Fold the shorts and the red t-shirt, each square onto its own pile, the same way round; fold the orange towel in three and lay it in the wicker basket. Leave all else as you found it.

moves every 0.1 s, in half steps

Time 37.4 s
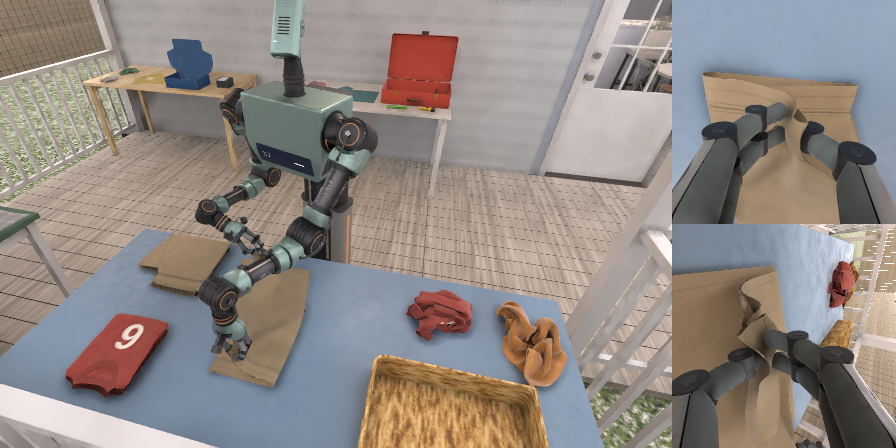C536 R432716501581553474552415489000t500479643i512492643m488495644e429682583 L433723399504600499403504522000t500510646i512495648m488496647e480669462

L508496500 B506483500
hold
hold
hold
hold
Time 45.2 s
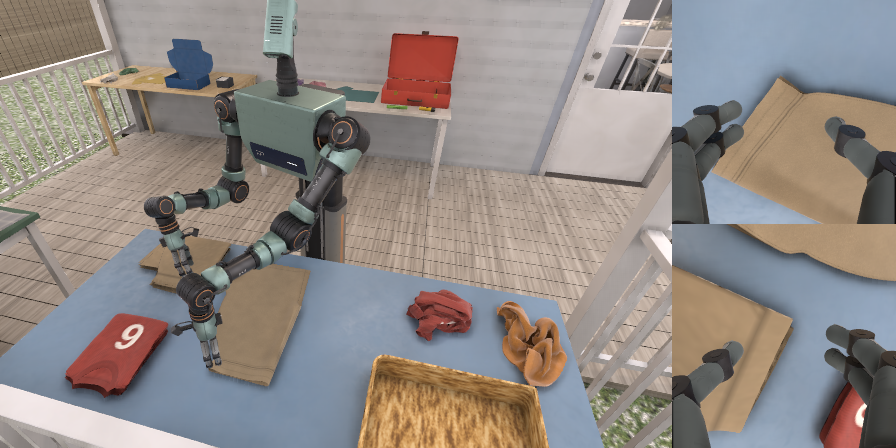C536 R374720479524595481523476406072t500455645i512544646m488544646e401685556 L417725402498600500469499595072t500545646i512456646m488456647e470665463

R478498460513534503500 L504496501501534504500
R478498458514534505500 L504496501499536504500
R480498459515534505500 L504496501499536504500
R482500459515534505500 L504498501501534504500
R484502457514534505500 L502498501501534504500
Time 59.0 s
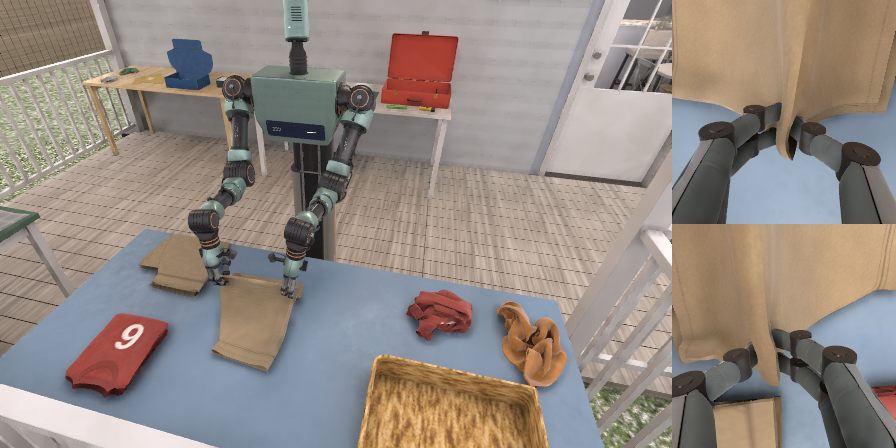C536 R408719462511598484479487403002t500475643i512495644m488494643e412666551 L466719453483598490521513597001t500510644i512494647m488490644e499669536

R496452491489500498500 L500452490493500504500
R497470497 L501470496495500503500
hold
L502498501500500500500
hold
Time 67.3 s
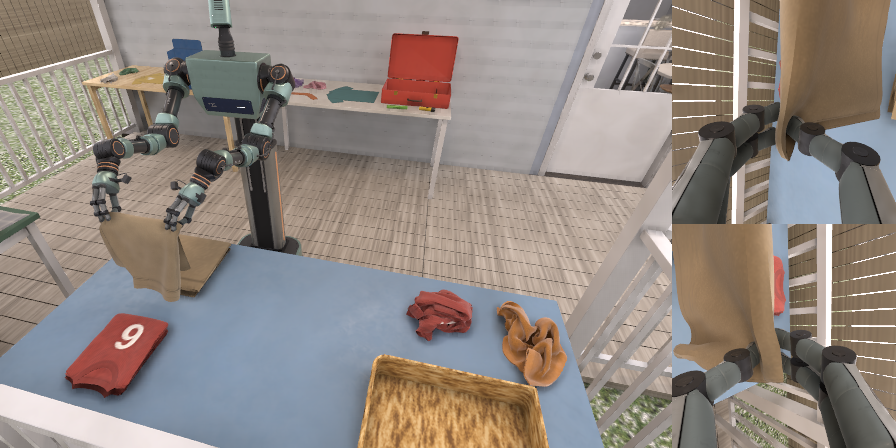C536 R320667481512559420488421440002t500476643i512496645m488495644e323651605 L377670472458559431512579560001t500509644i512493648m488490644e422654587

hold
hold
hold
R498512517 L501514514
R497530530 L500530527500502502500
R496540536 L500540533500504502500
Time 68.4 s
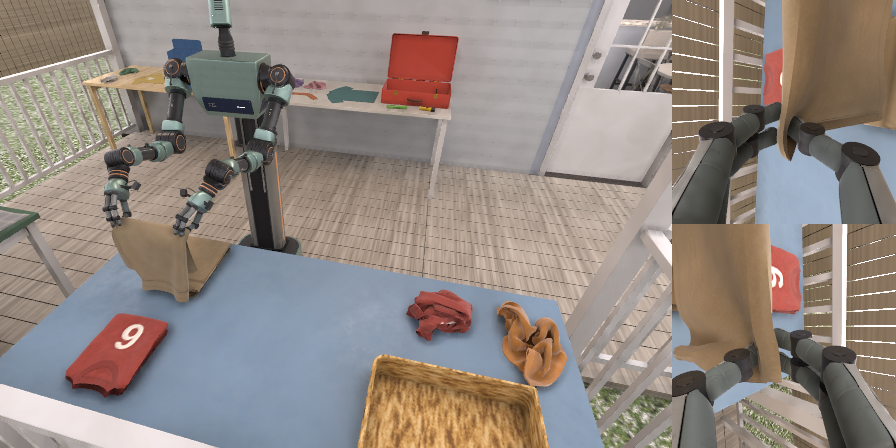C536 R320681492514559420487421440002t500476643i512496645m488495644e324664616 L378683483455559432512579560001t500509644i512493648m488490644e423666598

R505532538498498500500 L509532537
R507534537 L509534539500502500500
R507534537500498498500 L509534539500502500500
R507534539 L511534537
R507534539500496498500 L511534537499502502500
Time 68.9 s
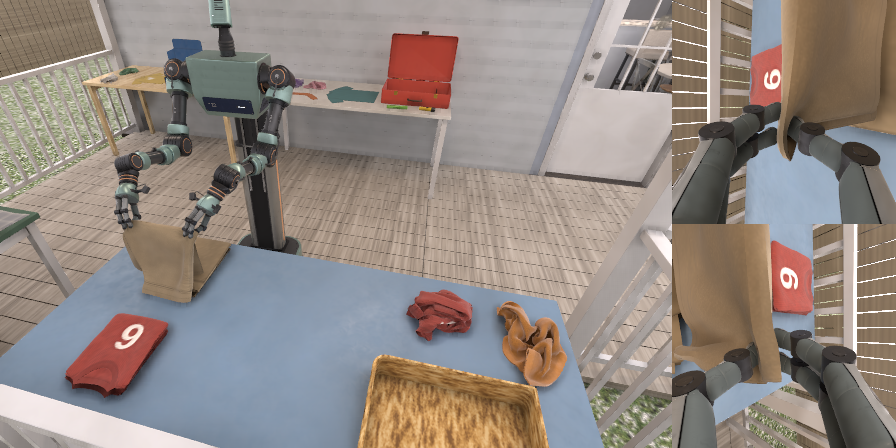C536 R322690501515558420487421440002t500476643i512496645m488495644e326672625 L379693492454559434513578561001t500509644i512493648m488490644e425673607

R507532537 L511534537499502502500
R507534537 L511534537500502502500
R507534537500498498500 L509534537
R507534539 L511534537500502500500
R507534537 L509534537498502500500
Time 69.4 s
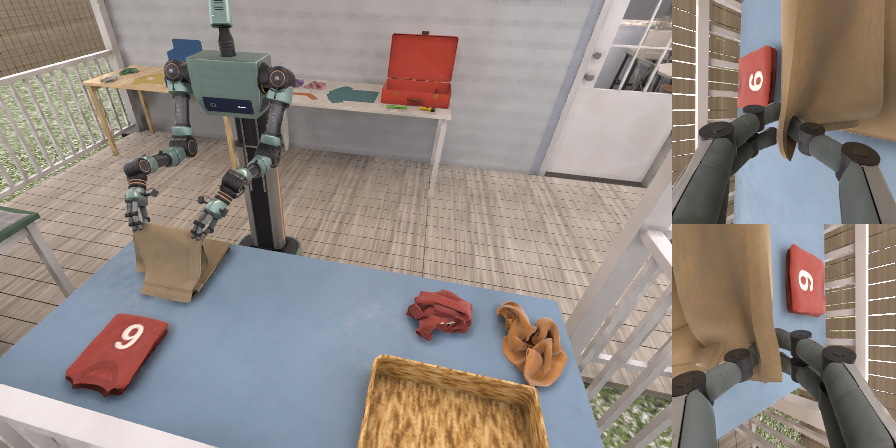C536 R323699510517558420487421440002t500476643i512496645m488495644e327677635 L381702501452558434513579561001t500509644i512493648m488490644e427678617

R507534539498498500500 L511532538
R508534541 L510532541499502502500
R507532539498498500500 L509530539
R507532539 L511534538498500500500
R507532539498498499500 L511534538
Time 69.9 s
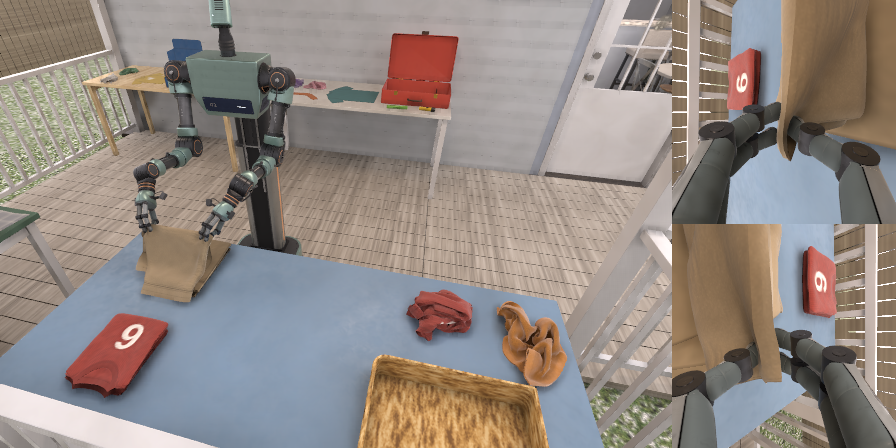C536 R325709520518557420488420441002t500476643i512496645m488495644e330682645 L383711511451557434512579560001t500509644i512493648m488490644e429682627

R507532539 L509532539498502500500
R507532539 L509532537
R508532541498498500500 L511532537498500500500
R508534541 L511532538496500501500
R507534539498500500500 L509532539
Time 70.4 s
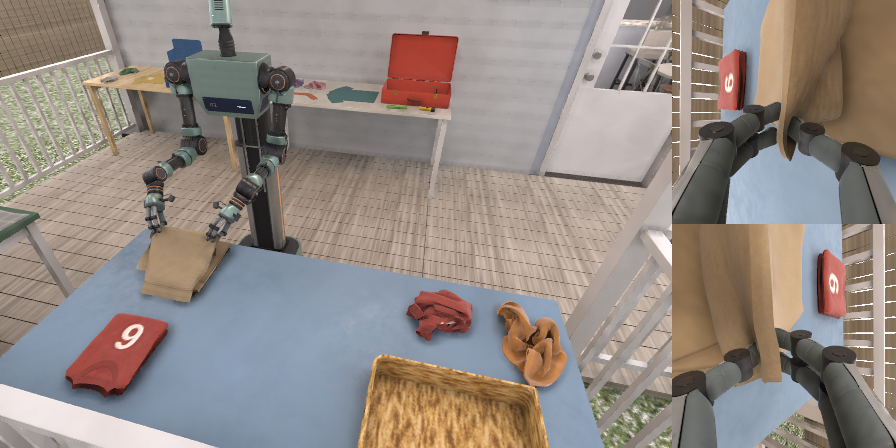C536 R327717530519556419488420442002t500476643i512496645m488495644e331684656 L385720520450556434512580558001t500509644i512493648m488490644e431684637

R507532539496500501500 L509532539
R508532541 L511532538498500500500
R508532541498498500500 L512532540496500501500
R507528539498498500500 L511530538496500501500
R504518528 L508518525
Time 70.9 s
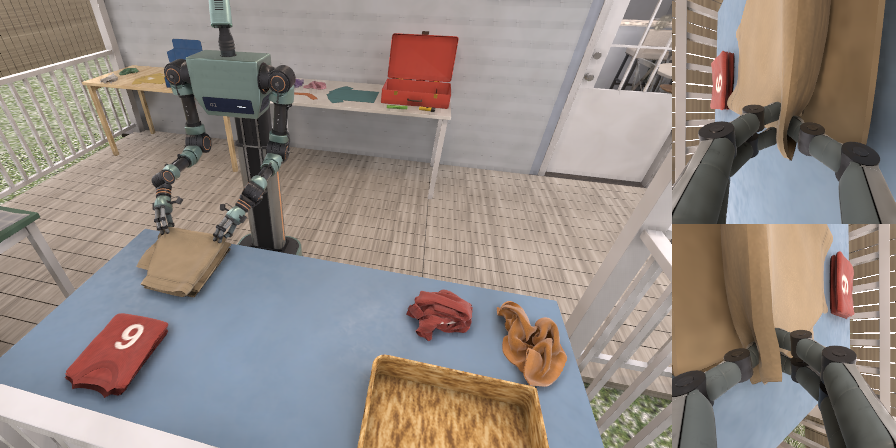C536 R329726539519554418488418444002t500476643i512496645m488495644e333686665 L387728530449554433512582556001t500509644i512493648m488490644e433685646

R503508514498500500500 L505506511
R500500502
hold
hold
hold
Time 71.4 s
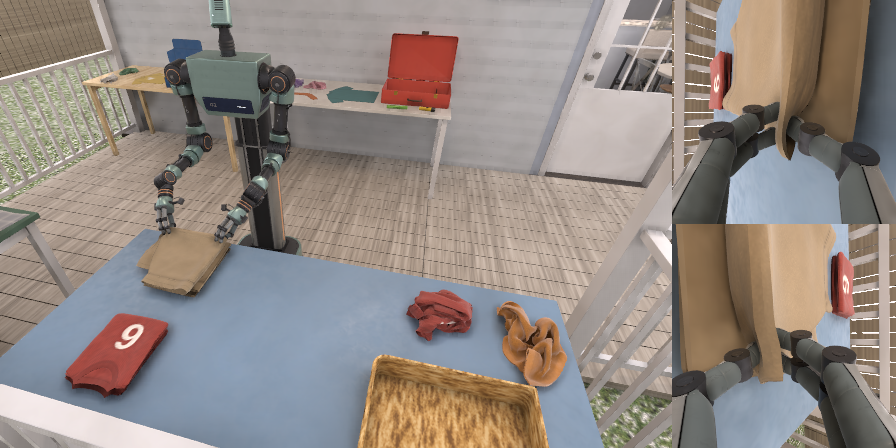C536 R329727541519553417488418444002t500476643i512496645m488495644e334686667 L387729531449554433512582556001t500509644i512493648m488490644e434685647

hold
hold
R505502513 L507500511498500500500
R509504522498498500500 L511504520498502500500
R513504528 L514504525498502500500
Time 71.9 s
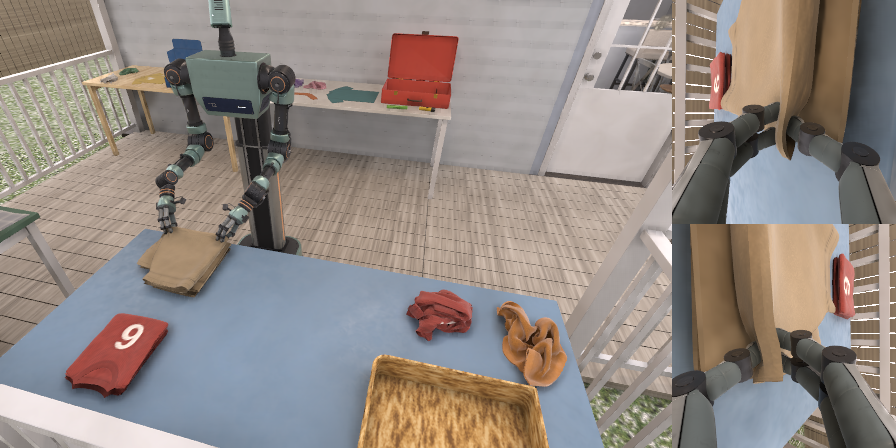C536 R331728543519553417489417445002t500476643i512496645m488495644e335686669 L388730533449553433512582556001t500509644i512493648m488490644e434685649

R512502526 L516504525
R508502517 L512502516498500500500
L506500507
R500500502
hold
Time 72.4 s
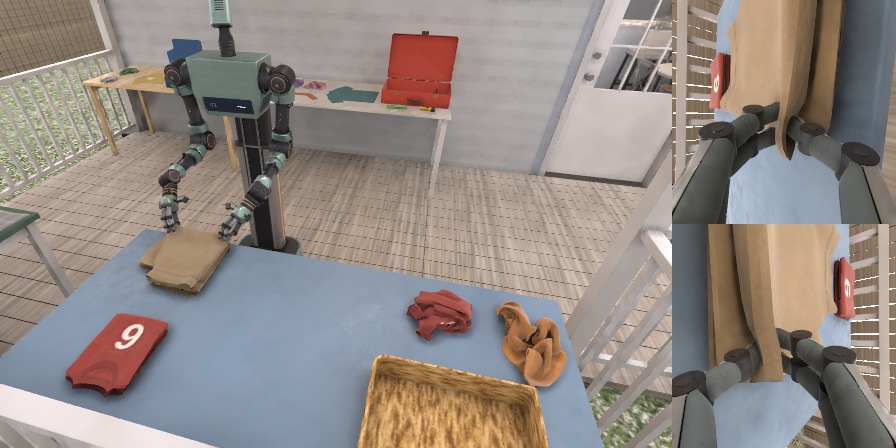C536 R332728545519553417488417445002t500476643i512496645m488495644e336686671 L390731536448552432512583555001t500509644i512493648m488490644e436686652

hold
Ri500480486 Lt500472482i500529483m500518491
Rt500519493i500491492m500492493 Lt500482489i500519489m500510495
Rt500507500i500513500m500514501 Lt500502498i500498496m500496500
Rt500497502i500523501m500529502 Lt500517502i500483499m500485503
Rt500494503i500527501m500530502 Lt500520502i500481499m500484502
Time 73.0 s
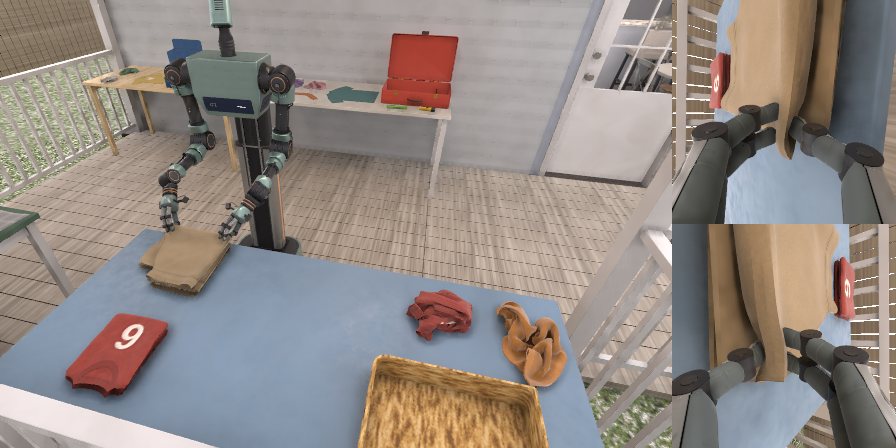C536 R332728546519553417489417445010t500479643i512507645m488506645e336686671 L390731536448552432512583555009t500513643i512489646m488486645e436686652

R500498502498500499500t500491503i500527501m500525502 Lt500520502i500481500m500485502
Rt500496502i500514501m500511501 Lt500508501i500491500m500493501
Rt500499500i500504500m500503500 Lt500502500i500498500m500498500
Ri500498500m500499500 Lt500500501m500501500
hold
Lt500501501
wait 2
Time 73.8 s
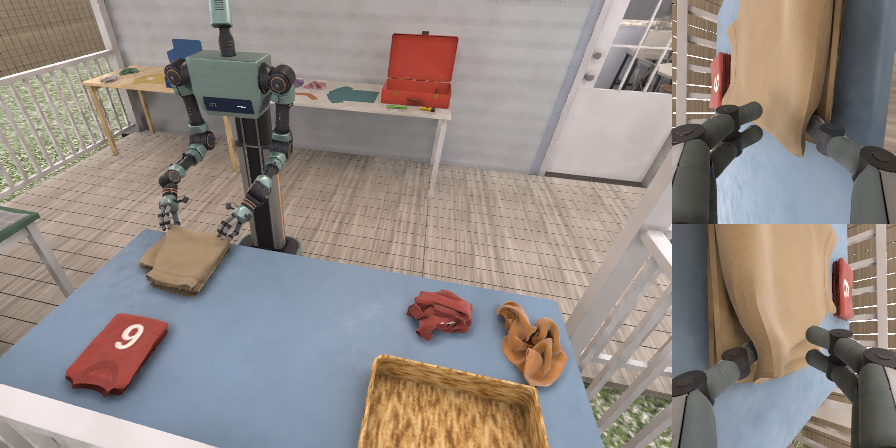C536 R332728546520552417488417446038t500472645i512527646m488527646e336686672 L390731536448552432512583555036t500527645i512474646m488473647e436686652

R499498521 L510498518
R497500540 L520500534t500502500
R495500550 L525500543
R495498548 L524496542
R493502549 L526496541t500499500
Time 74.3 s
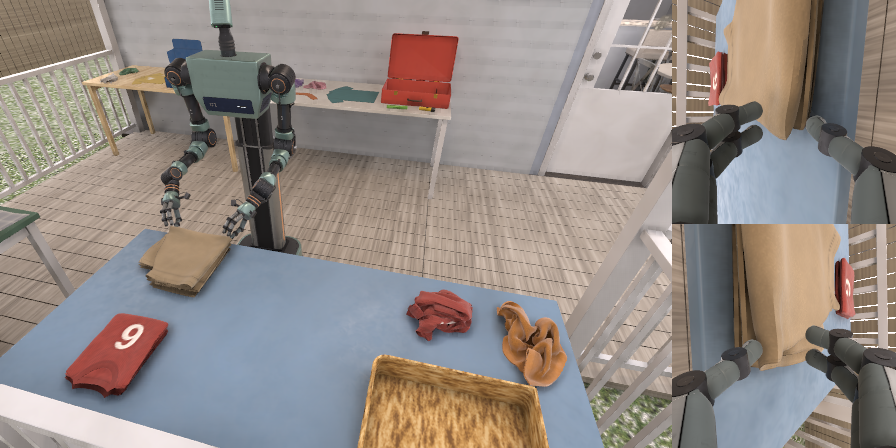C536 R331728554519552417488417446038t500472645i512527646m488527646e335685680 L395731543448552432512583555038t500528646i512474646m488473647e440685660

R494502545 L523498538t500499500
R496500528 L514500523
hold
hold
L500498500
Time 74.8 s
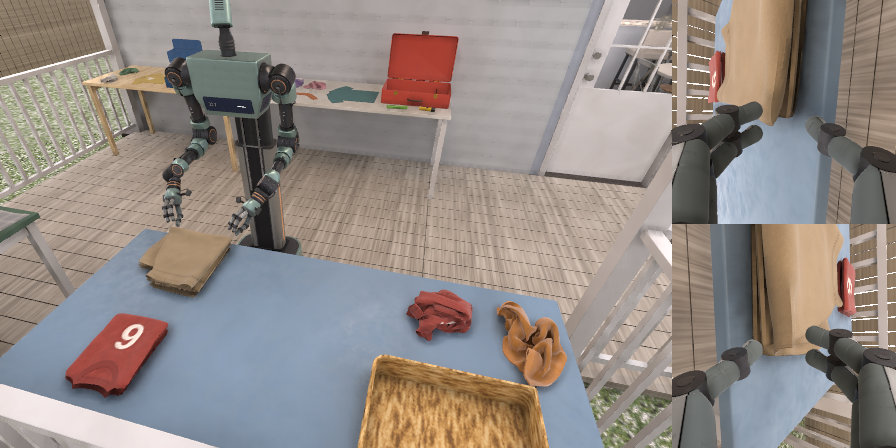C536 R330729560519552417488417446038t500472645i512527646m488527646e335684686 L398731548448552432512583555037t500528646i512474646m488473647e443684664

hold
hold
hold
hold
R497480503503490512500t500492500i500508500m500508500 L496490493504506499500t500508500i500492500m500492500
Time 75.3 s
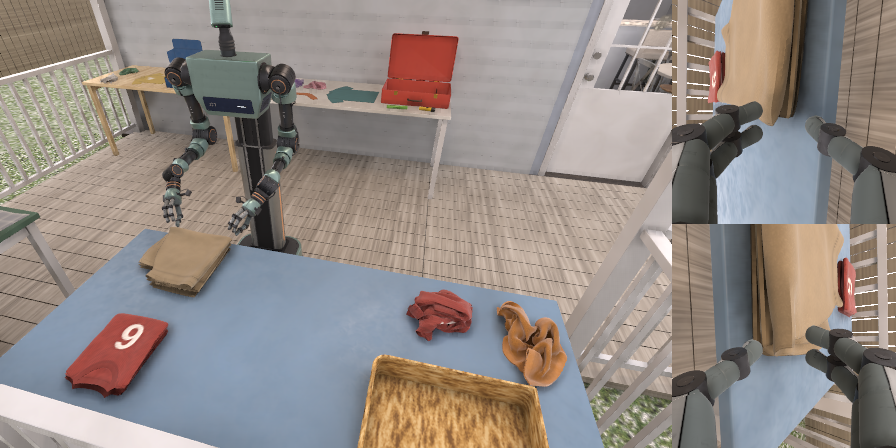C536 R330729560520552417488417446038t500472645i512527646m488527646e335684686 L398731548448552432512583555037t500528646i512474646m488473647e443684664

R493462506504482524500t500483500i500517500m500516500 L493482487509510496500t500516500i500484500m500484500
R487452505505480530500t500476500i500524500m500524500 L494476483511512493500t500523500i500476500m500476500
R485456508505482532500t500473500i500527500m500527500 L499478486513510493500t500527500i500473500m500473500
R483456508505484532500t500472500i500528500m500526500 L503478487514508490500t500529500i500472500m500472500
R481458508505484532500t500476501i500522501m500525500 L507478486514506490500t500523500i500478500m500478500
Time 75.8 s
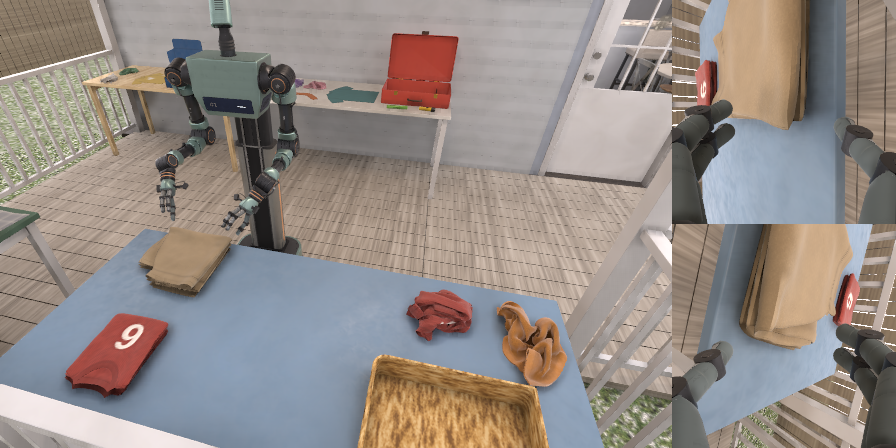C536 R327718562518560422518420442099t500441646i512557647m488557647e333685685 L397726544446562443521576562098t500558646i512443647m488443647e444686656

R480462509507486531500t500486500i500514500 L511478487514506489500t500514500i500485500m500485500
R478466511509486531500t500492499i500509499m500510499 L514478489514504489500t500506500i500490499m500491499
R479474515513484528500 L516476490514502489500t500504499
R479484517515484527500m500501500 L519476492512500489500
R484496518518484524500i500501500 L520476491511498487500
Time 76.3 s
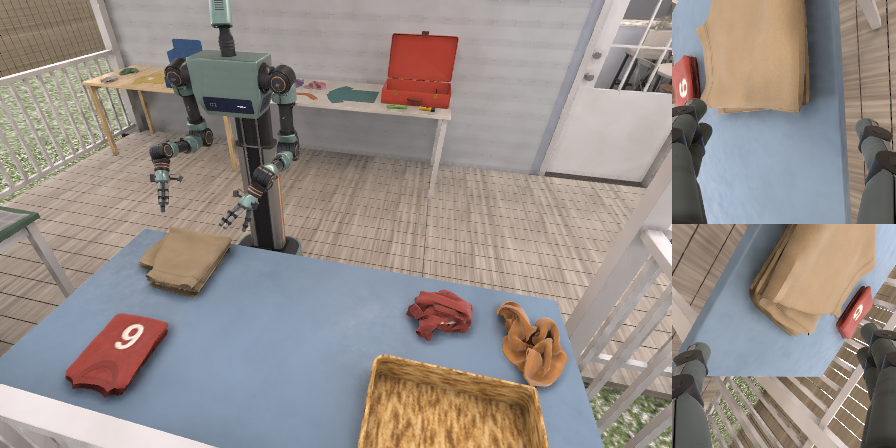C536 R321712565511571431546435440126t500425645i512574646m488574647e330685682 L401721541452573453530565570126t500574646i512426646m488427647e445686647

R488502517520482524500 L525476492513496487500m500499500
R488500511520480522500 L525476492513496487500t500501500
R487494505518480523500 L527476494512494489500
R485486499515478521500 L525474494512494489500
R488478493515476521500 L528474496511492487500
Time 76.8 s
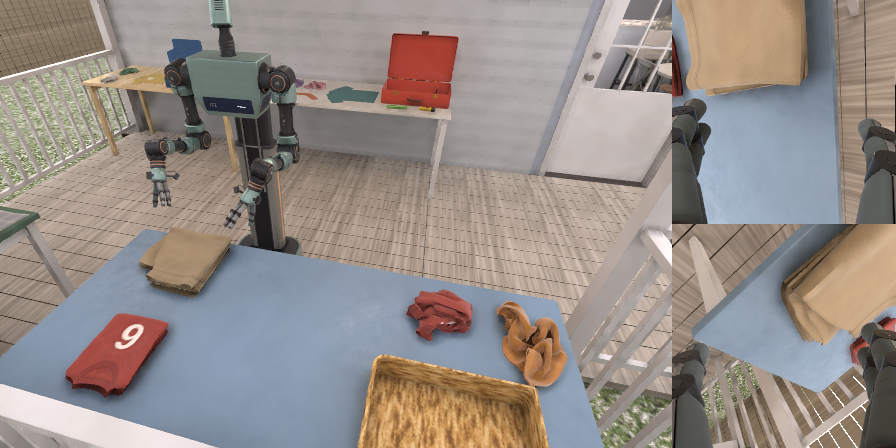C536 R317711567506583445569457442126t500424645i512574647m488574647e329686674 L408715539462583460534553578126t500575645i512426646m488426647e446685638

R489472486513474522500 L528474496509492488500
R489466480511472520500 L530472497509490488500
R492464475508472519500 L529472499510490489500
R496462472508472519500 L527472500510490489500
R499460469508470517500 L529472499510488489500
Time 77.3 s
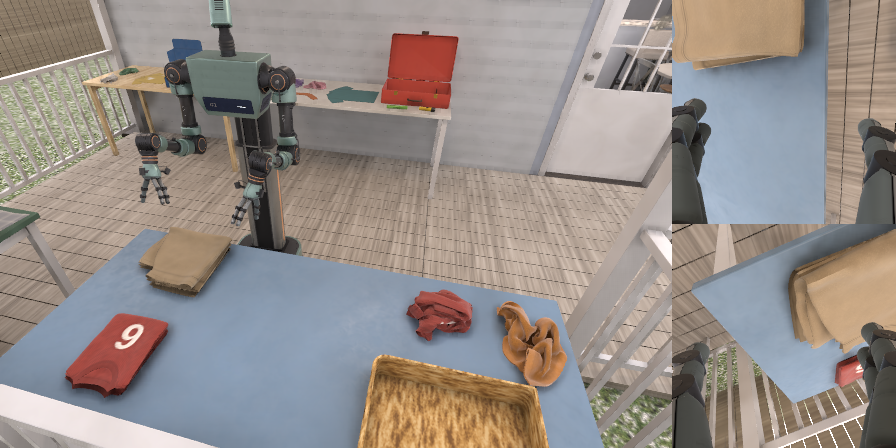C536 R315703562503589455588476458126t500424645i512574647m488574647e329685658 L416708538475590465531542585126t500575645i512426646m488426647e447684631

R500460467508468515500 L529472499508488490500
R502458465507468513500 L529472501507488488500
R506458464507468511500 L527472502508488490500
R508460463507466511500 L528470504508488490500
R510462465507466511500 L528470504506486490500
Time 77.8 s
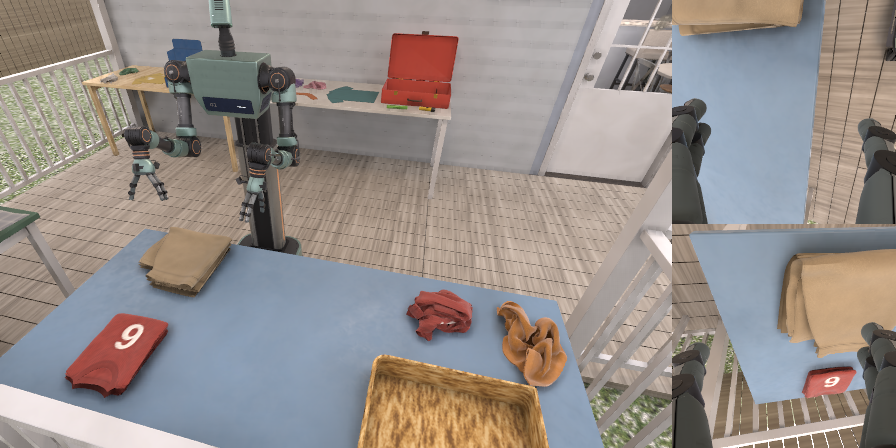C536 R316693552505592462598489485126t500424645i512574647m488574647e328680641 L423701538487594470525533591126t500575645i512426646m488426647e447683625

R515462466506466509500 L526472506506486490500
R515464470506468507500 L524472507506488492500
R510478481503480503500 L515482505505492495500
R503490495
hold
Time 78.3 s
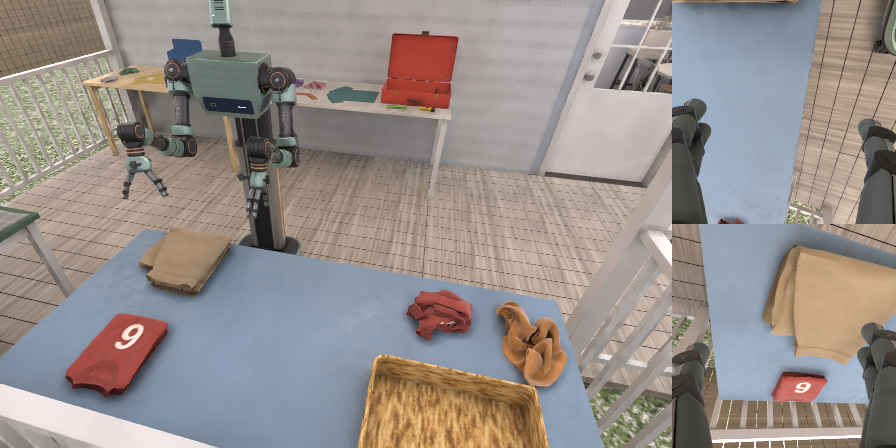C536 R319686545508594467600494507126t500424645i512574647m488574647e329675630 L428697539495596473518528594126t500575645i512426646m488426647e448681621

hold
hold
L500498502
B500501500
B501505500
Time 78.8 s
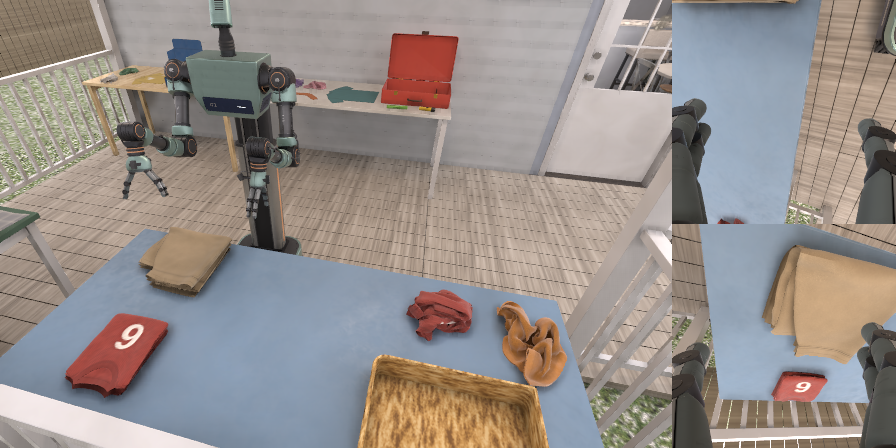C536 R318686546508594467600494506126t500424645i512574647m488574647e329675630 L428697539495596473519527594126t500575645i512426646m488426647e448681621

B503511500
B504518500
R506498499 B505524500
B507529499
B508534499
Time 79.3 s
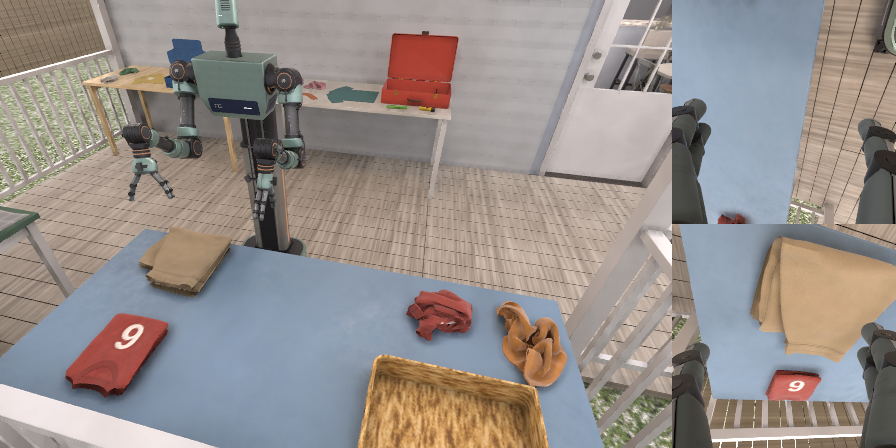C536 R327686542508594467600494506126t500424645i512574647m488574647e338675626 L437696535495596473519528594126t500575645i512426646m488426647e457681617

B509539500
B510545500
B512549499
B512553499
B513557500
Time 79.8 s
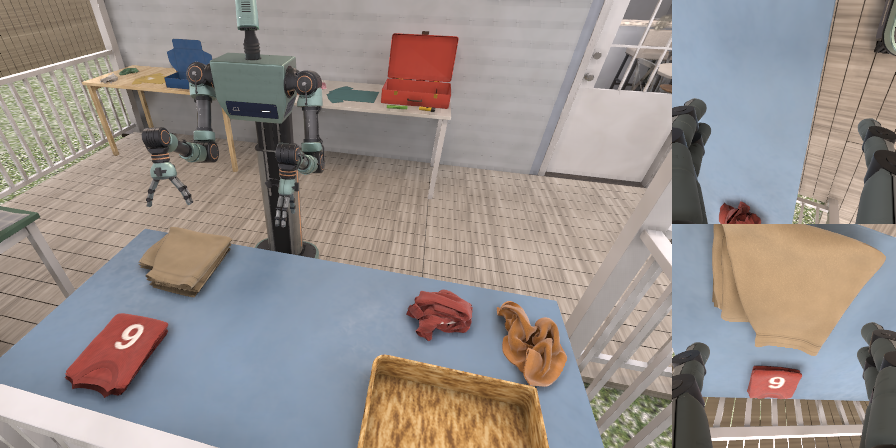C536 R350686531508594467600494506126t500424645i512574647m488574647e360675616 L460696525495596473519528594126t500575645i512426646m488426647e479681606

B514561500
B515563499
B516567499
B516570499
B516571499
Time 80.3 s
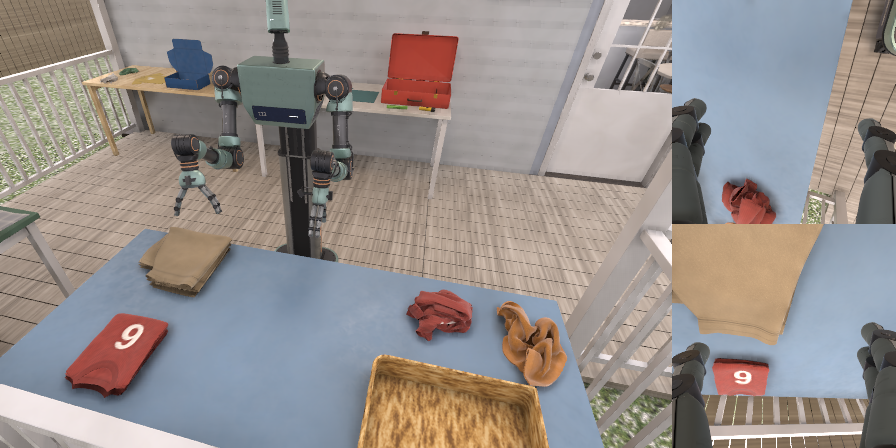C536 R381686517508594467600494506126t500424645i512574647m488574647e392675601 L491696510495596473519528594126t500575645i512426646m488426647e511681592

B517573499
B517573500
B517573500
B517575499
B517573499
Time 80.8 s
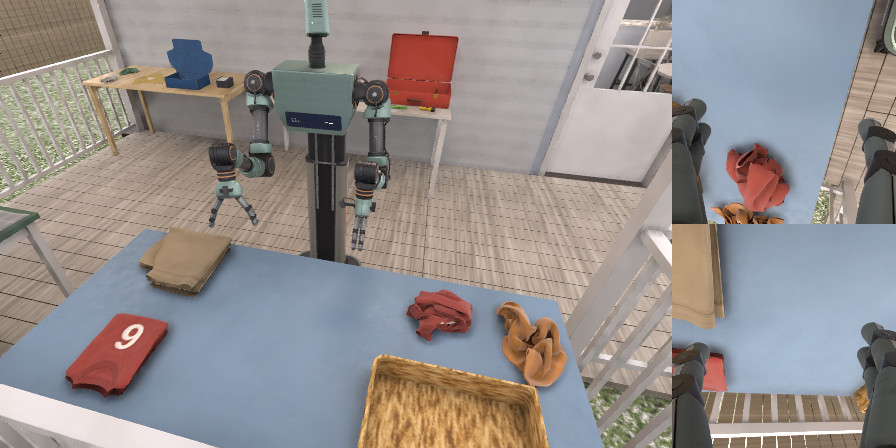C536 R417686500507594467600494505126t500424645i512574647m488574647e428675585 L527697493495596473519528594126t500575645i512426646m488426647e547681575

B517572499
B517572499
B516569499
B516567500
B515565500
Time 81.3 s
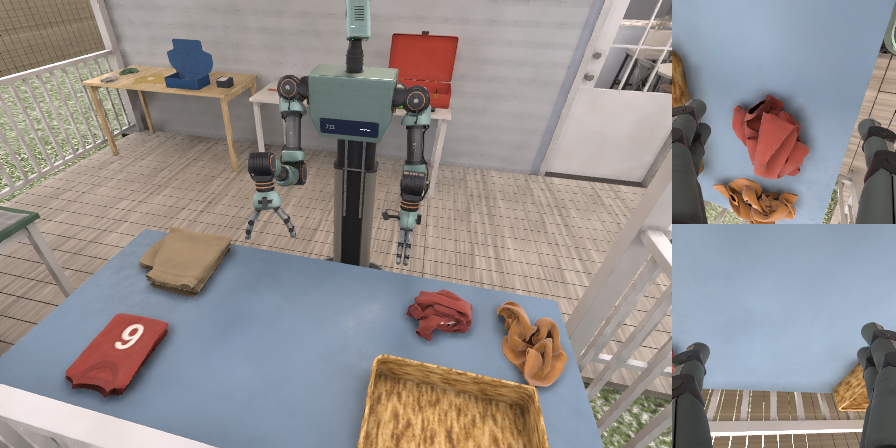C536 R452686484507594467600494505126t500424645i512574647m488574647e462675569 L562697477494596473520528594126t500575645i512426646m488426647e582681559

B514562499
B513558499
B512552500
B511548500
B511545499
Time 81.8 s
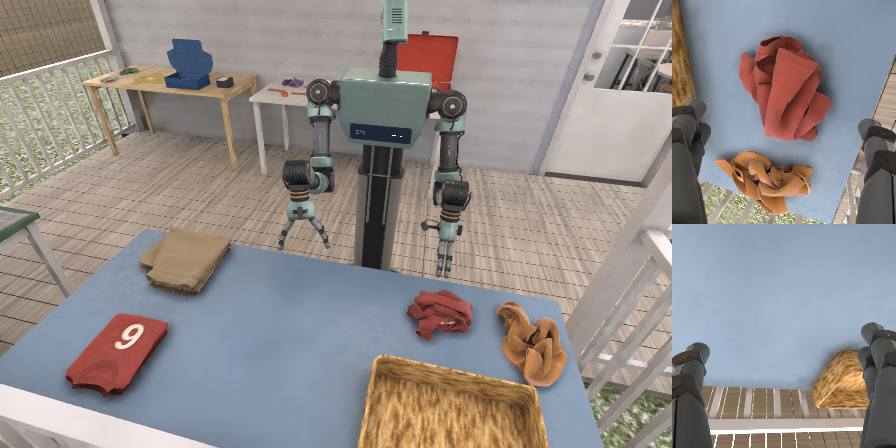C536 R479686472507594467600494505126t500424645i512574647m488574647e490675556 L589697464494596473520528594126t500575645i512426646m488426647e609681546

B509540499
B508533500
B506528500
B505522500
B504517500
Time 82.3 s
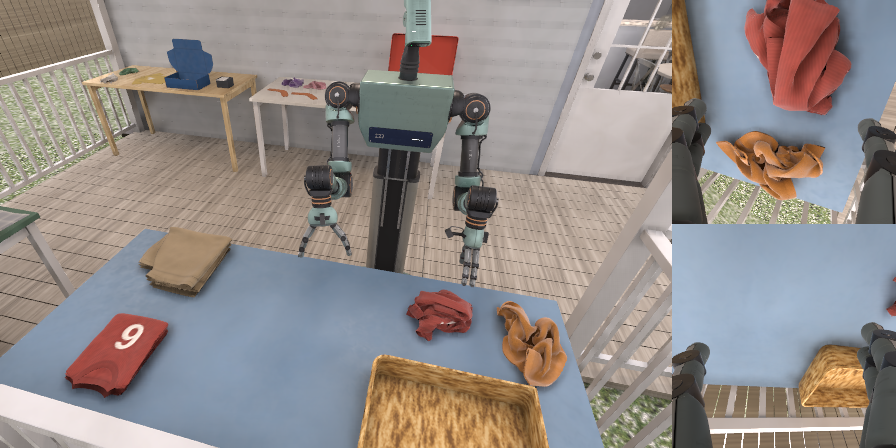C536 R495686464507594467600494505126t500424645i512574647m488574647e506675549 L605697456494596473520527594126t500575645i512426646m488426647e625681538

B503511500
B501505500
hold
hold
hold
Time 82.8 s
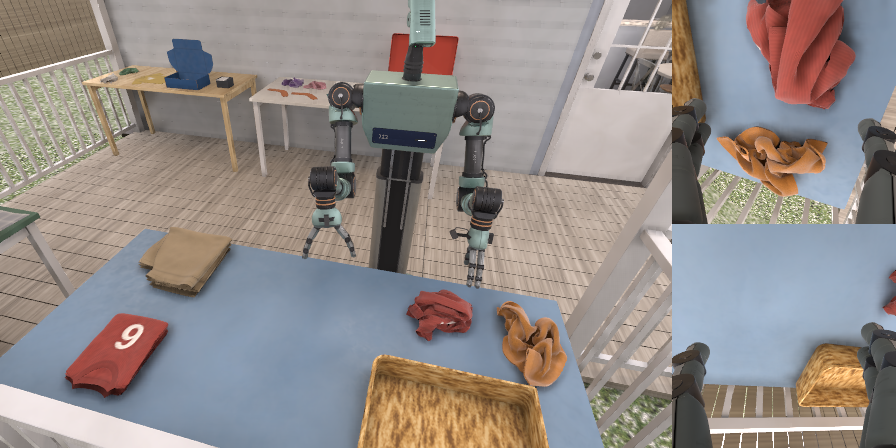C536 R497686463507594467600494505126t500424645i512574647m488574647e509675547 L607697455494596473520528594126t500575645i512426646m488426647e628681537

hold
hold
hold
hold
hold
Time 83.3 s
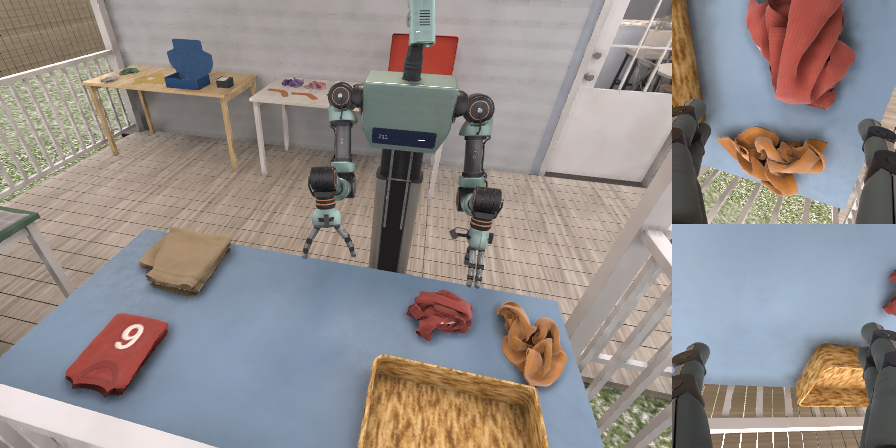C536 R497686463507594467600494505126t500424645i512574647m488574647e509675547 L607697455494596473520528594126t500575645i512426646m488426647e628681537

R514526507502496489500t500507500i500493500m500493500
R530554513505490478500t500512500i500488500m500488500
R538568520508490471500t500512500i500488500
R538562522507492470500t500510499i500489499m500490499
R539562528509492467500t500507500i500489500m500490500
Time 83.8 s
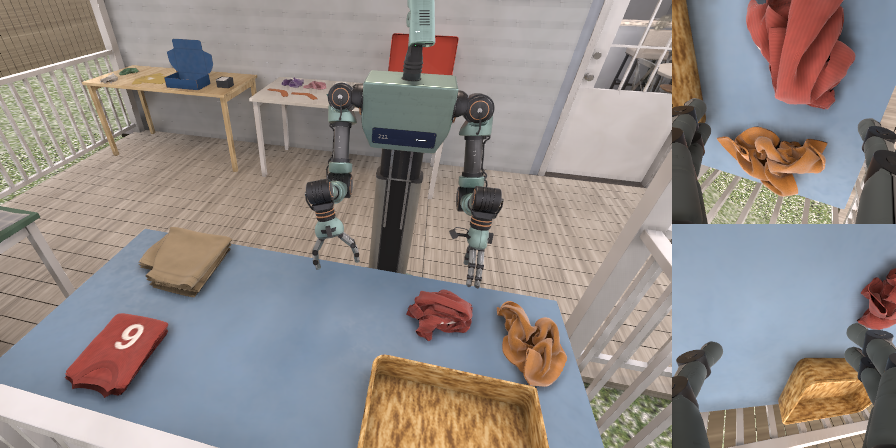C536 R505699466526592472596476510107t500438646i512560647m488562647e505678553 L607697455494596473520528594126t500575645i512426646m488426647e628681537

R538558530508494465500t500506500i500489500m500489500
R536554532508496465500t500505500i500488500m500488500
R535552535508500465500t500506500i500488500m500489500
R532544538510502465500t500507500i500488500m500489500
R528540539510504465500t500508500i500488500m500488500
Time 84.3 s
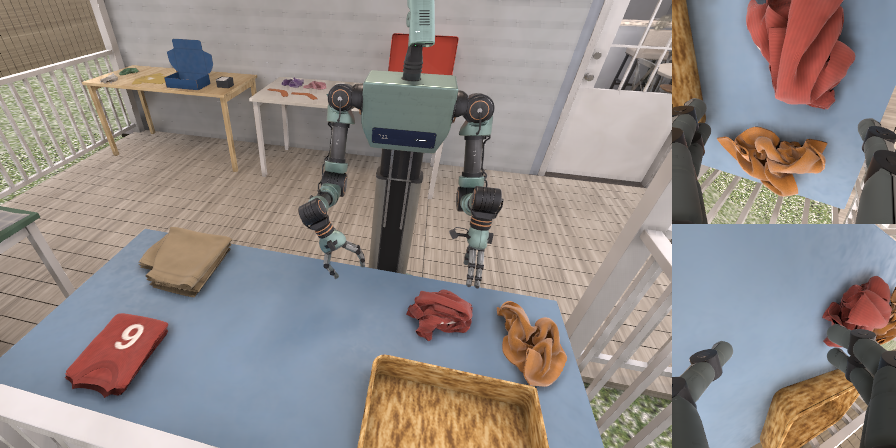C536 R515713475554582480584447509081t500447646i512543647m488545647e500681562 L607697455494596473520528594126t500575645i512426646m488426647e628681537

R526536539510506465500t500509500i500488500m500488500
R521530536511506467500t500509500i500488500m500488500
R518526535511508467500t500509500i500489500m500488500
R515524536513510466500t500509500i500495500m500495500
R512520534513512468500t500511500i500495500m500494500
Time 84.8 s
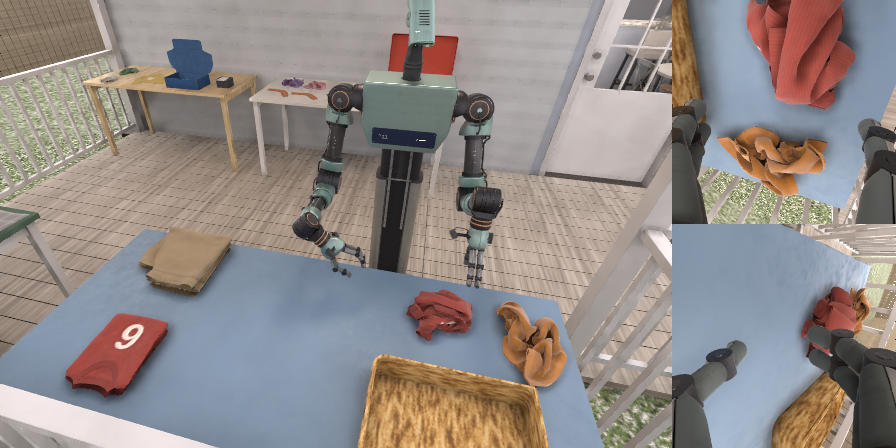C536 R521721484576563484563423497052t500460646i512528647m488529647e495683571 L607697455494596473520528594126t500575645i512426646m488426647e628681537

R507516531512512471500t500512500
R505508519506508482500t500505500i500499500m500499500
R500502508503504493500t500508498i500492498m500491498
Rt500504500i500499500m500499500
Rt500507499i500495499m500495499
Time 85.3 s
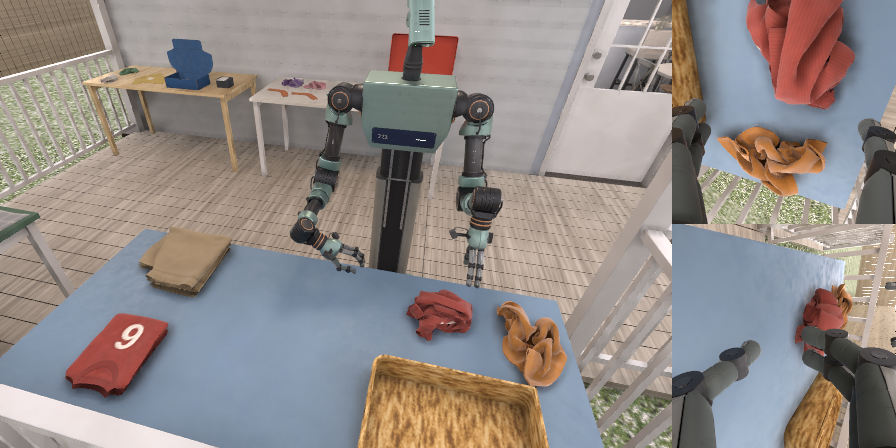C536 R522723488583553482552415488034t500472645i512522646m488523646e493684576 L607697455494596473520528594126t500575645i512426646m488426647e628681537

Rt500501501i500503501m500502501
Rt500501500 B503507500
B509520499
B515535498
Rm500501500 B520546498
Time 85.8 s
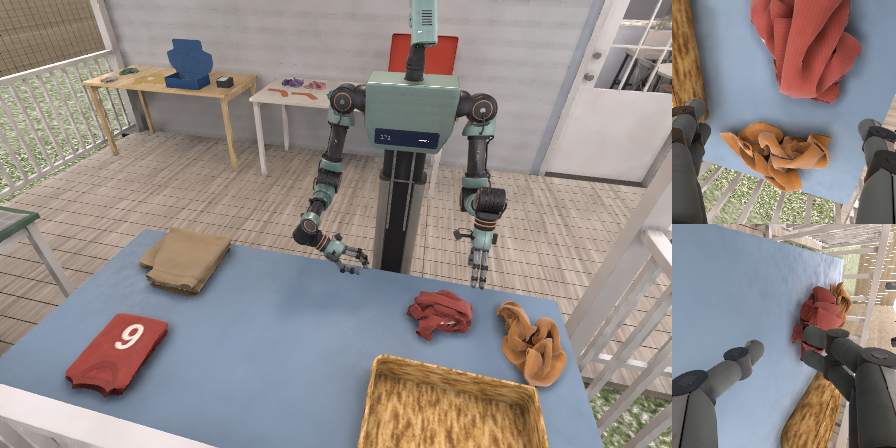C536 R527723484583552481551415489034t500474645i512525647m488524647e499684571 L611696451495596473520528594126t500575645i512426646m488426647e634681532

B522552498
B524555498
B523553497
B521547497
B516538498
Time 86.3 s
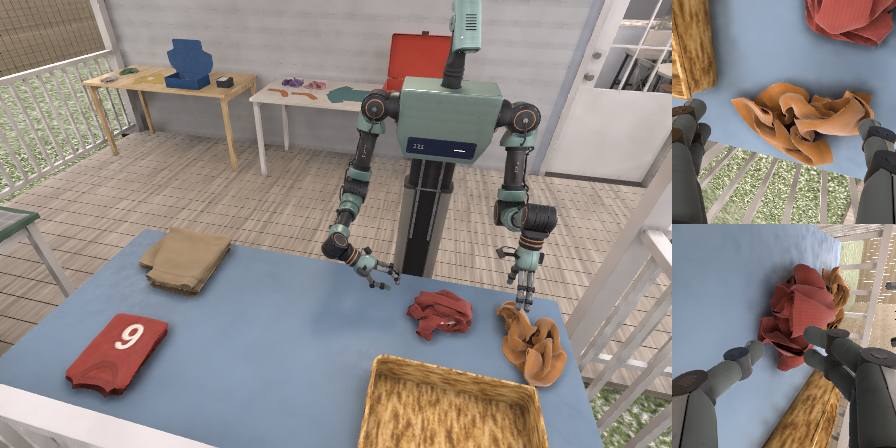C536 R552723466583553481552415488034t500474645i512525647m488525647e523684554 L637697432494596473521527594126t500575645i512426646m488426647e658681514

B511526499
B505511500
hold
hold
hold
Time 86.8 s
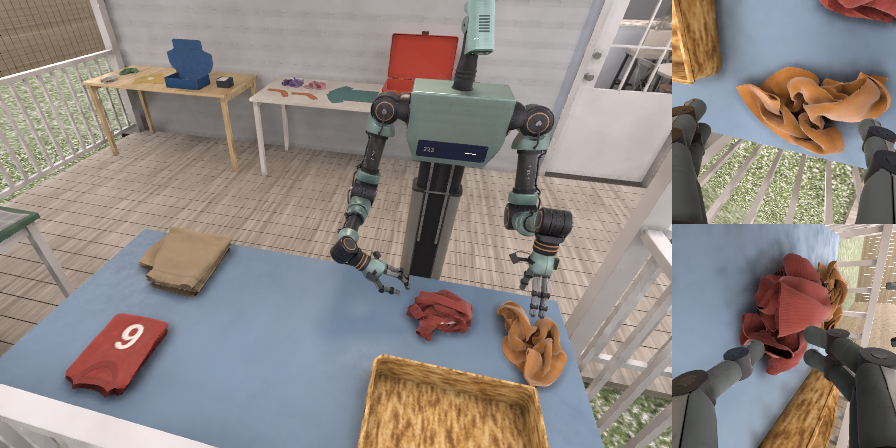C536 R557723462583553481551415488034t500474645i512525647m488525647e529684550 L642696428494596473521528594126t500575645i512426646m488426647e663682510

hold
hold
hold
hold
hold
